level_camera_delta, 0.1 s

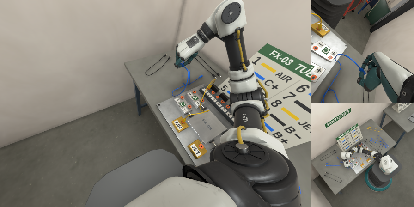R 151 314 429, -1 97 25, -90 10 -42, 2, tips 18 35 107, 19 57 108, 6 45 62, -10 43 56, -22 42 51. Base. Head -27 48. Camera 487, 6 84 55, 100 -7 0

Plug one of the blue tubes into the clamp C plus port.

R502500497497501500498t501508497i501492496m500500500r500500500l501499501 B500500500
